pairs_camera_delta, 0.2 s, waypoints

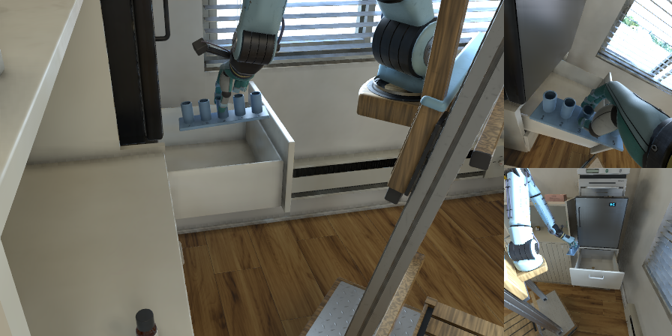R -72 -156 1142, -25 77 58, -10 -62 78, 18, tips 16 30 124, 24 62 125, 6 63 125, -10 43 56, -22 42 51. Camera 1311, 2 -87 -50

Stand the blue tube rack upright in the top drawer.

position x=-9 y=-5 z=+69 rotation rx=-0.1 ry=+1.1 rz=+0.6 grip=-15 thumb thumb_x=+4 thumb_y=+27 thumb_z=-10 index index_x=-2 index_y=-13 index_z=-4 middle middle_x=-1 middle_y=-11 middle_z=-5 ring ring_x=+0 ring_y=-1 ring_z=+0 little little_x=+0 little_y=+0 little_z=+0
